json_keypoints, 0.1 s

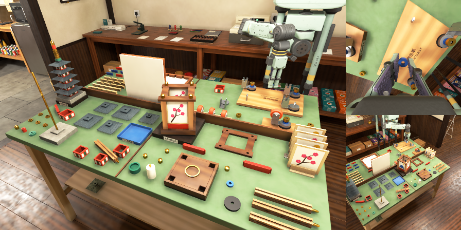R 687 -100 134, 0 -1 -100, -90 -43 1, 22. Base. Camera 1796 -100 642, -74 -38 -56, -43 90 -5
{"arm": {"points": [687.9, -99.0, 253.8, 706.3, -90.9, 133.6, 668.6, -109.0, 133.9]}, "base": [0.0, 0.0, 0.000]}

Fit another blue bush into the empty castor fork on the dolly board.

{"arm": {"points": [699.5, -45.2, 256.2, 714.7, -38.0, 136.2, 683.7, -52.8, 136.3]}, "base": [0.0, 0.1, 0.000]}
